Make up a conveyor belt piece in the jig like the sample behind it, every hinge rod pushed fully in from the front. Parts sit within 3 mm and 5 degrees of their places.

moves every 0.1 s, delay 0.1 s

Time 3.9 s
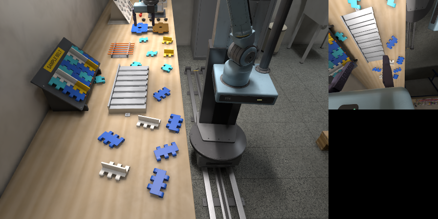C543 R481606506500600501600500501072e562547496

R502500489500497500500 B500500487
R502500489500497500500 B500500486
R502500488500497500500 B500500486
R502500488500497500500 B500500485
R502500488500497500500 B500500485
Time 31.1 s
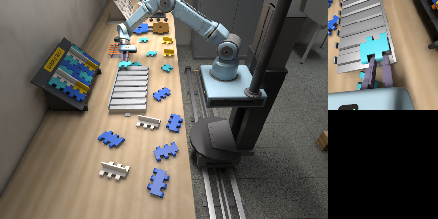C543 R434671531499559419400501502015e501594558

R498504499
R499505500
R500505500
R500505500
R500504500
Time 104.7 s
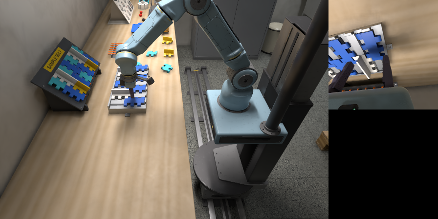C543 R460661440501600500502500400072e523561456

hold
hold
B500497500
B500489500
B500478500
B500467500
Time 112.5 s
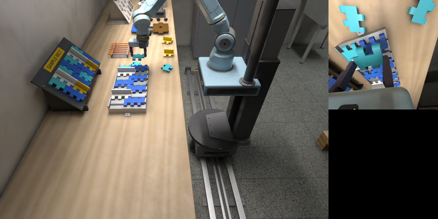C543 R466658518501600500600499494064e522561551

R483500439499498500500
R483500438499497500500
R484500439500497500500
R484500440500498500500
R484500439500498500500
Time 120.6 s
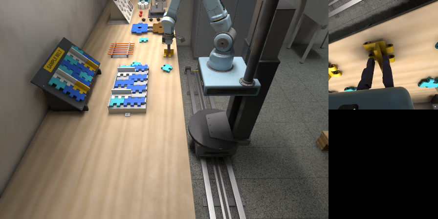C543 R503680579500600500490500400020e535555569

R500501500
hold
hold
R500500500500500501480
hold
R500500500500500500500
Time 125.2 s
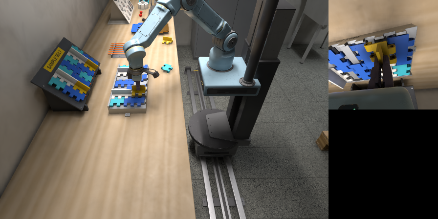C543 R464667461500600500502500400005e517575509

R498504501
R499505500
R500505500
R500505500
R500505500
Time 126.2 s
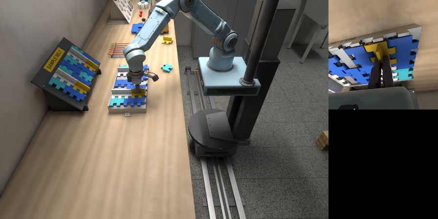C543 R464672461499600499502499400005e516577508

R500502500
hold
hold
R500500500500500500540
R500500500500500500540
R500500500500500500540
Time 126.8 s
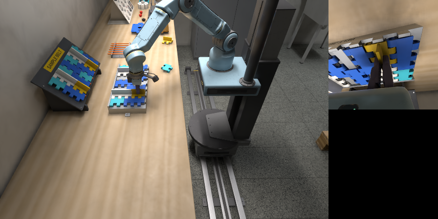C543 R464672461499600499502499400013e515577508

R500500500500500500540
R500500500500500500540
R500500500500500500532
hold
hold
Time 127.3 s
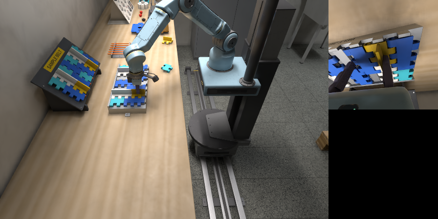C543 R464672461499600499502499400072e515577508

R500499500
R500497499
R500489500
R501478502
R507472516500502500500
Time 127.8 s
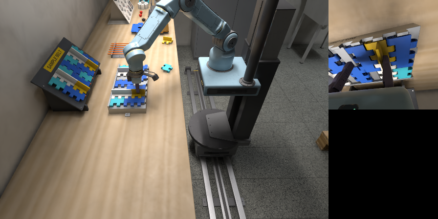C543 R464667461499600499502499400072e517575509

R517475535500506500500
R523482551500509500500
R526491557500511499500
R527498558501512499500
R527501557501512500500
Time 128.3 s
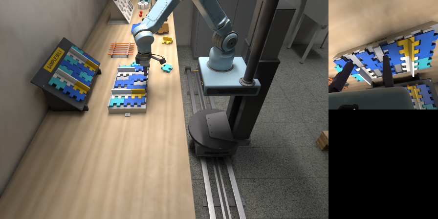C543 R476659487499600500486499401072e530559524

R527500558500513500500
R526500559500513499500
R526502558501512499500
R527504558501512499500
R523514550501511500500
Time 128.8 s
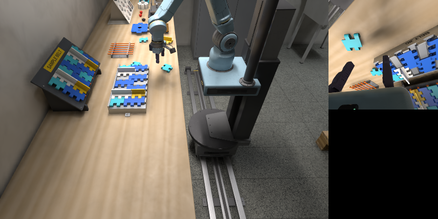C543 R490660518500600500463500407072e543549538

R517530539501509500500
R510536523500506499500
R504529509
R501518502
hold
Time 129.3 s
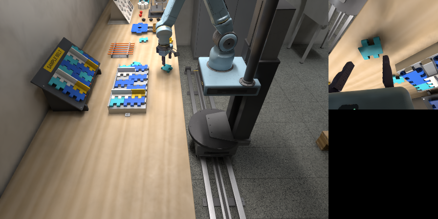C543 R495674530500600500454500411072e536552540

R500502500
hold
hold
hold
R500505500
R500510501
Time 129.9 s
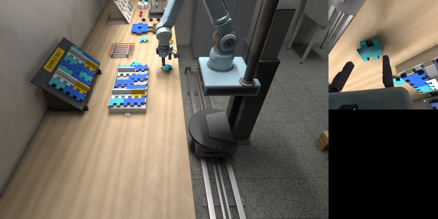C543 R495676530500600500454500411072e534553539

R500516501
R500519501
R500516500
R500510500
hold
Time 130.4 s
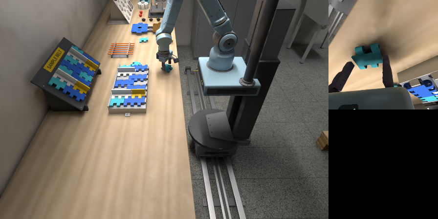C543 R496683530500600500454500411072e527557538

hold
hold
R500500500500500501488
hold
R500500500500500500500
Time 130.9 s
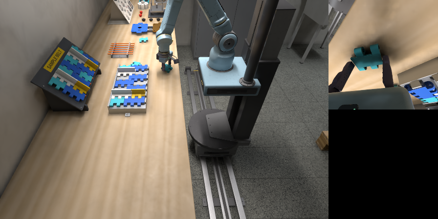C543 R496684530499600500454500411065e527557538

R500500500
hold
R500500500500500500494
hold
hold
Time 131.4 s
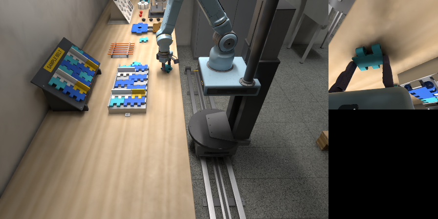C543 R495684530500600500454500411064e527557538

R500487500
R499473498500501500500e523486508
R491460491500506500500
R480457483500512500500
R468468471500516500500
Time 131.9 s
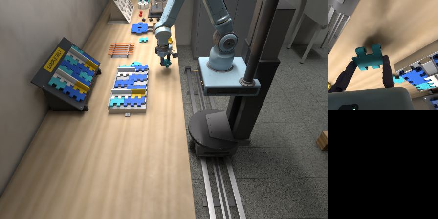C543 R491668526499600500446500416064e538551539

R460486464500519499500
R454497460500521499500
R455499460500522500500
R455500459500524501500
R454501459500524501500
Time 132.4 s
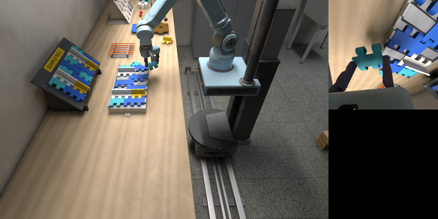C543 R468665505501600501417501444064e527561525

R454500460499524500500
R455500461499523500500
R455501461500522500500
R457501461500520501500
R462503466499515501500
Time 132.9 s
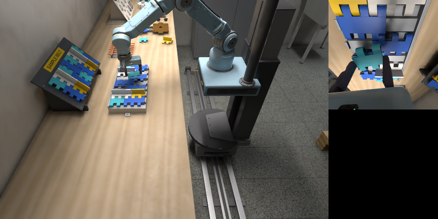C543 R443665484501600501401501483064e513580509

R466504471499512500500
R473507478500509500500
R483512486500505501500
R492510494
R497505499
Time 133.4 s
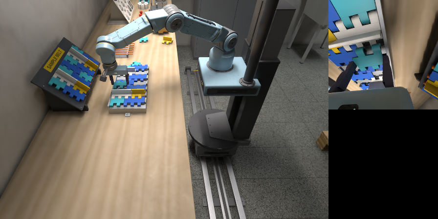C543 R431669473501600501400501497064e504597503

R499501500500500500500
hold
R500500501
hold
hold
hold
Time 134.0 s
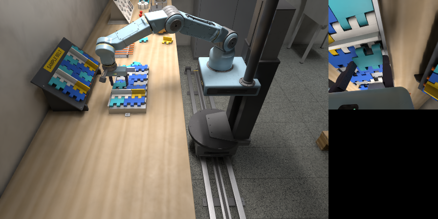C543 R431669473501600501400501497064e504597503

R500501501500501500500
R499503502
R498504502501501501500
R499505501
R500505500
R500505500
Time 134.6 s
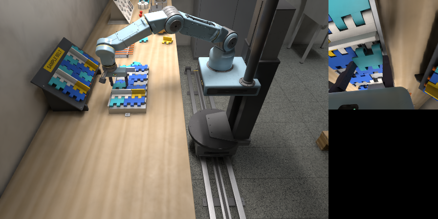C543 R431671474500600501400500499064e503598503

R500505500
R500504500
R500504500
R500505500
R500504500
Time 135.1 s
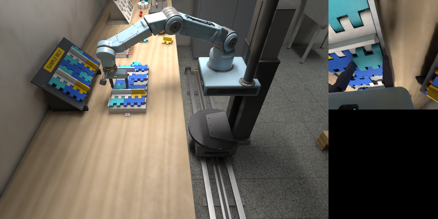C543 R431674474500600501400500499064e503599502

hold
hold
R500501500500500500510
hold
hold
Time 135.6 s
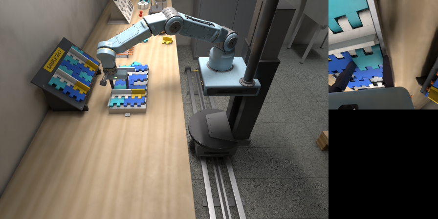C543 R431674474500600501400500499072e503599502

hold
R499500500
R499498500
R499490501
R500478504
R501471516
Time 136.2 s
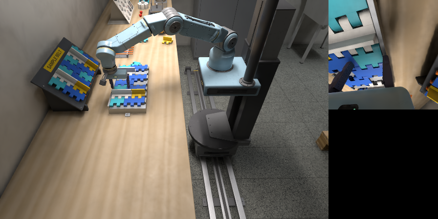C543 R430672474500600501400500499072e504597503

R504474537
R506482554500499500500
R507492561
R506498563500499499500
R506500563500498499500
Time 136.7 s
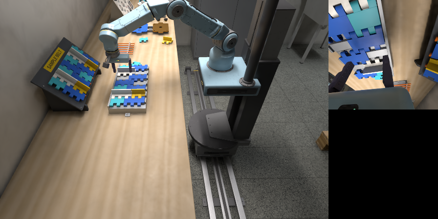C543 R433662499500600501400500498072e508581517

R507500563500498500500
R507499562e503484535
R506499563500499500500
R506500565
R507500564500498500500
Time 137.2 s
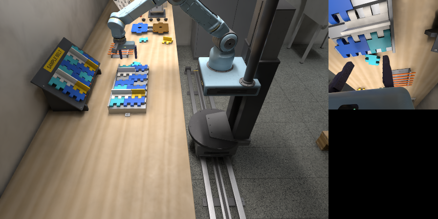C543 R436662533500600501400500494072e510573536

R507500564
R506499565501499500500
R506500562501499500500
R507500562500498500500
R507500563
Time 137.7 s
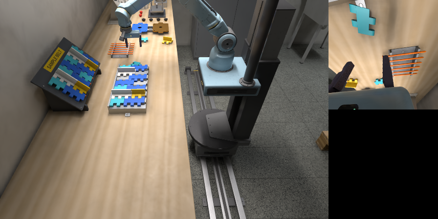C543 R440662568500600501400500492072e510571553

R507500564500499500500
R506500563500498499500
R506499564
R506500563500499500500
R507500564
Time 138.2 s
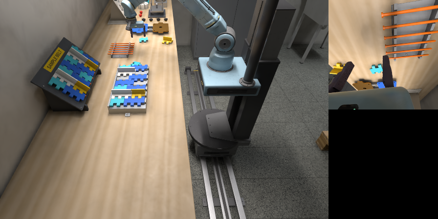C543 R444661602500600500401500489072e510576572

R507501564501499500500
R506508558
R505522549500499501500
R504530535
R502528516
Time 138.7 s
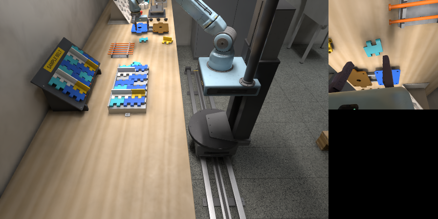C543 R447668633500600500401500487072e508587589

R500519503
hold
R500502500
hold
hold
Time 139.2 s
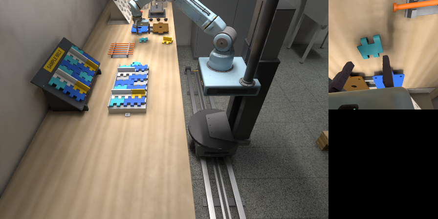C543 R447674635500600500401500487072e507589590

hold
R500505499500500499500
R499512498
R499518497
R500520497500501500500
R500517497
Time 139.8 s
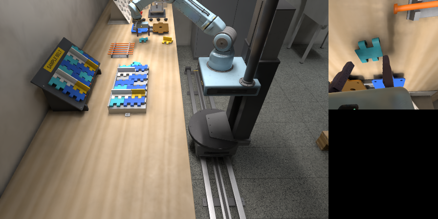C543 R447680634500600500401500487072e505592591

R500512499
hold
R500501500
hold
hold
R500500500500500500488
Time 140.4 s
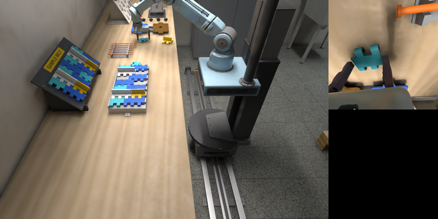C543 R447684634501600500401501487072e504594591

hold
hold
hold
hold
R500500500500500500494
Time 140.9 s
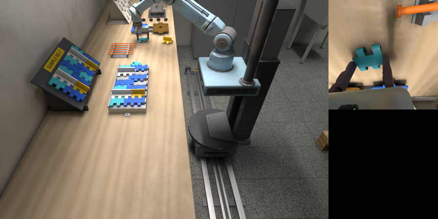C543 R447684634501600500401501487064e504594591

hold
hold
R500486500
R500469499
R500453495e512477494
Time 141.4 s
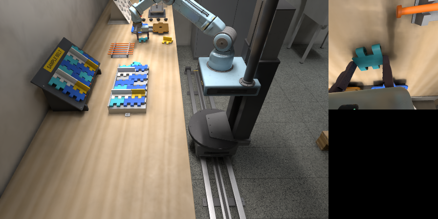C543 R447680634500600500401500488064e506590590

R501447489
R502455472500501500500
R503470453
R503485442499501499500
R503495438499501499500
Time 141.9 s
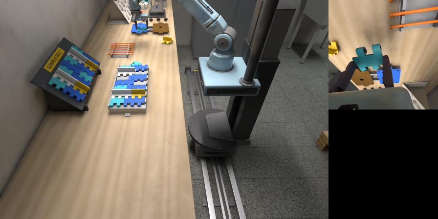C543 R448658618500600500401500488064e513574577

R503500438500502500500
R504501436
R504500437500501500500
R503500438500501499500
R504500437
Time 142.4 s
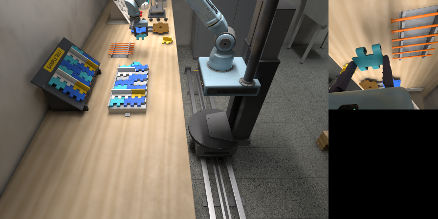C543 R450658584500600501400500491064e517566558

R504500437499501500500
R503500438499502500500
R503500436500502500500
R504500437
R504500438500501500500
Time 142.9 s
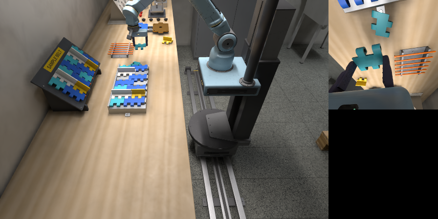C543 R452658550500600501400500494064e520562541

R503500437
R503500436500501500500
R504500436e503503474
R504500437499501500500
R504501438499501500500
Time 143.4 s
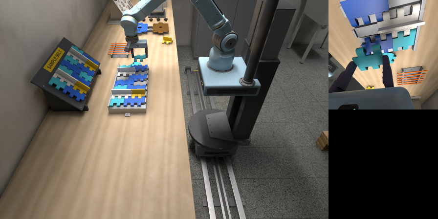C543 R454658516500600501400500496064e522564525

R504503438500501500500
R503513446500501500500
R502523456
R501526475
R501522491
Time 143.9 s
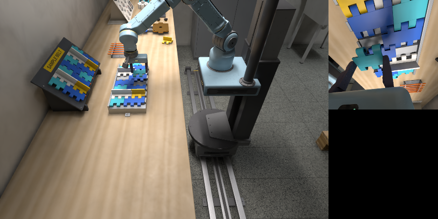C543 R456665487501600501400501498064e520571511

R500513500
hold
R500500500
hold
hold
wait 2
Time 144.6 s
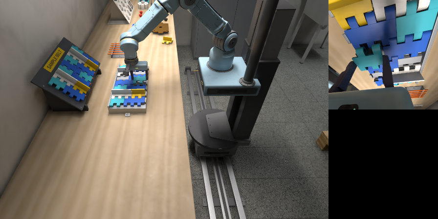C543 R456669487500600500400500498064e519573510

R500501500
R499503501500501500500
R499504501
R499504500
R500504500
R500505500
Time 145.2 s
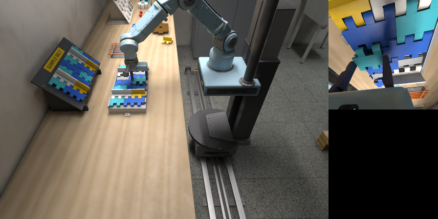C543 R455671487500600500400500499064e518574510

R500505500
R500504500
R500504500
R499504500
R499503500
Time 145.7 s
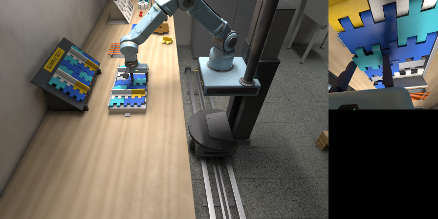C543 R455674487500600500400500499064e517575510

R500501500
hold
hold
R500501500500500500510
hold
R500500500
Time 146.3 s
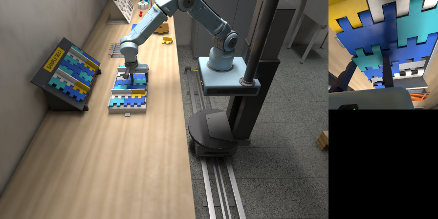C543 R455674487500600500400500498071e517575509

hold
hold
R499498500
R499495500
R499485502
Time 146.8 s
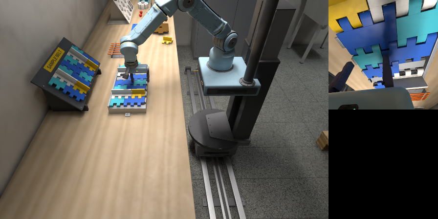C543 R455673487500600500400500499072e517575510

R499476506500498500500
R495474524500487500500
R491479543500476500500
R489488554500468500500
R490496553500464500500
